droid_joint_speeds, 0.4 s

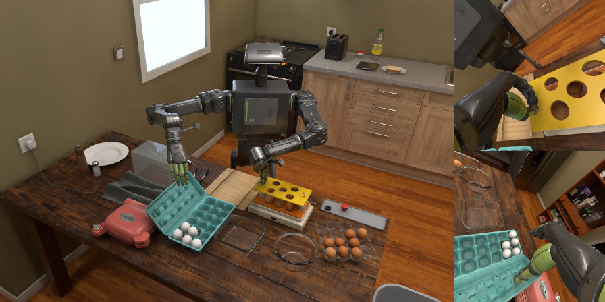R joints 78 69 -61 99 -98 71 -169, 523 -351 1055, 0 1 -100, 95 30 0, 96, tips 15 -12 123, 21 106 124, 4 106 125, -13 107 122, -28 104 102. L joints 89 4 -100 75 122 -102 -124, 376 0 923, -1 1 -100, 96 -28 -1, 21, tips 17 -27 125, 24 -62 125, 6 -62 125, -10 -43 56, -22 -41 51. Torso joints 421. Base. Camera 1746 -165 1910, -86 0 -52, -1 100 1

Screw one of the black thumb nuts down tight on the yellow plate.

[0.01, -0.01, 0.00, -0.01, 0.00, 0.01, 0.00, 0.00, 0.000, 0.000, 0.000, 0.000, 0.000, 0.000, 0.000, 0.000, 0.000, 0.000, 0.000, 0.000, 0.000, 0.000, 0.000, -0.02, 0.18, 0.03, 0.06, 0.15, 0.29, 0.45, 0.68, -0.001, 0.024, 0.003, 0.000, -0.016, 0.002, 0.000, -0.019, 0.003, 0.000, 0.000, 0.000, 0.000, 0.000, 0.000, -0.004, 0.000, 0.000, 0.000]
